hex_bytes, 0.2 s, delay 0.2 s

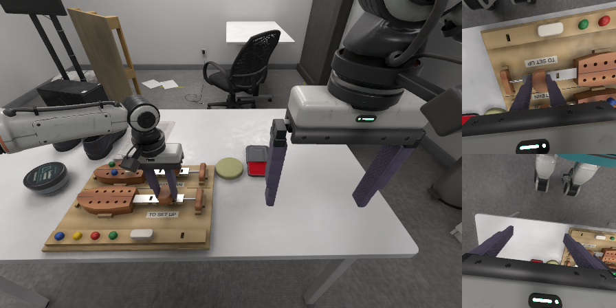R 130 256 195, 0 100 0, -100 0 1, 128. L -184 470 368, 0 100 0, -100 0 -1, 35. Base. Camera 532, 0 66 75, 100 0 0

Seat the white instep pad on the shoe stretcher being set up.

80080080080080080000080080080080080080074B800800800
